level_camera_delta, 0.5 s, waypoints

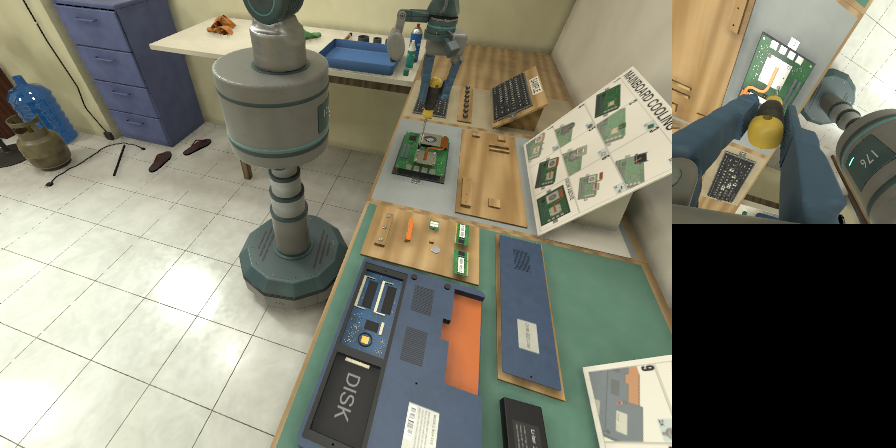R 238 343 799, 0 100 0, -99 0 12, 32. Base. Camera 1360, 1 72 70, 100 -2 0

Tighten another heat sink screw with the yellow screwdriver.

R507504513500623500490 B500500500
